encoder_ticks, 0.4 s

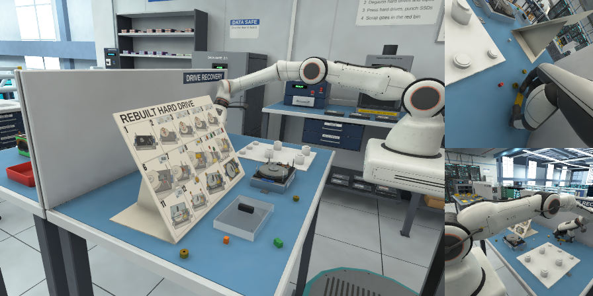R joints 6 74 36 10 97 -159, 794 62 -6, 19 8 -98, -33 94 1, 24, tips 23 35 155, 24 98 156, 9 62 106, -14 57 93, -30 55 84. Torso joints 590. Base. Camera 218 1053 369, 45 -84 -31, -88 -48 4
2116,2889,2455,2158,3151,242,24,23,35,155,24,98,156,9,62,106,-14,57,93,-30,55,84,590,0,0,2048

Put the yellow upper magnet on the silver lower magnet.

2116,2892,2453,2158,3151,242,16,24,38,154,24,93,156,9,62,105,-14,57,93,-30,56,84,590,0,0,2048
